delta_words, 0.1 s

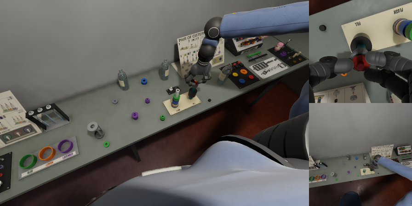R 256 710 610, 2 100 7, -100 3 -8, 16, tips 0 -22 159, 15 16 160, -15 17 161. Base. Head -21 57. Camera 892, 0 84 55, 100 0 0

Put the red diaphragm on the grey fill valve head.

R down 1 tipaway 0 open 11t500493500i500508501m500507500 B500500500 E501500
